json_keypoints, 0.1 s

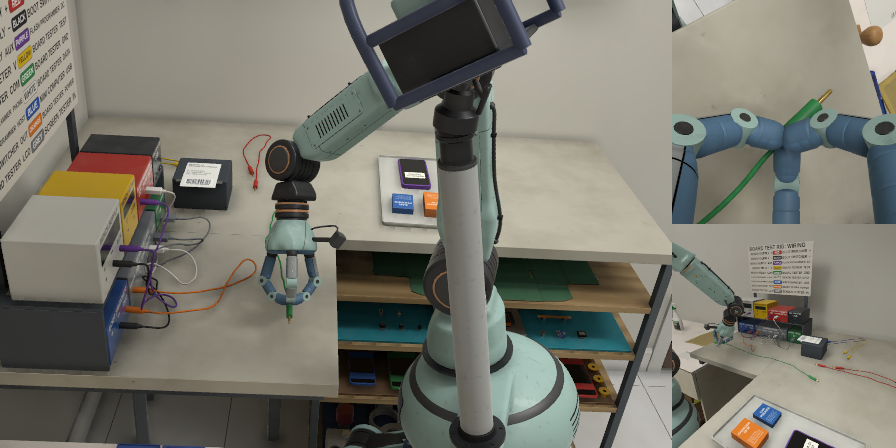R 237 130 899, -20 51 -84, 64 72 28, 1, tips 0 -8 132, 6 4 130, -8 7 132. Base. Camera -117 1117 1683, 24 -83 -51, -95 -31 6
{"arm": {"points": [261.5, 69.5, 999.7, 230.5, 122.8, 896.2, 244.0, 137.9, 902.1], "thumb": [0.0, -7.8, 132.0], "index": [6.3, 3.7, 129.7], "middle": [-7.9, 6.9, 132.2]}, "base": [0.0, 0.0, 0.000]}

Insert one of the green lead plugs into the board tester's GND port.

{"arm": {"points": [263.7, 68.4, 1018.6, 235.6, 121.8, 914.4, 249.2, 135.5, 919.7], "thumb": [0.0, -2.2, 128.3], "index": [1.5, 1.5, 126.9], "middle": [-1.9, 0.9, 126.3]}, "base": [0.1, 0.0, 0.000]}
